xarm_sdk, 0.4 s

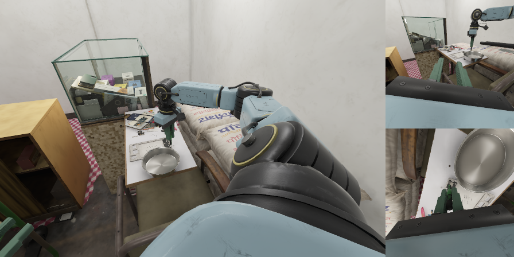R 395 -549 804, 1 1 -100, 16 99 1, 12. L 458 -69 873, 27 -96 0, -93 -26 -26, 30. Camera 59 -79 1236, 36 -74 -57, -90 -44 0
right.set_servo_cartesian([394.8, -548.7, 804.1, 179.6, 0.3, 170.6])
right.set_gripper_position(92)
left.set_servo_cartesian([457.7, -69.1, 873.3, -90.0, -75.1, -164.6])
left.set_gripper_position(235)

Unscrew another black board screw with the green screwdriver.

right.set_servo_cartesian([394.6, -548.5, 811.8, 179.6, 0.2, 170.3])
right.set_gripper_position(3)
left.set_servo_cartesian([458.1, -69.2, 873.1, -90.0, -75.1, -164.6])
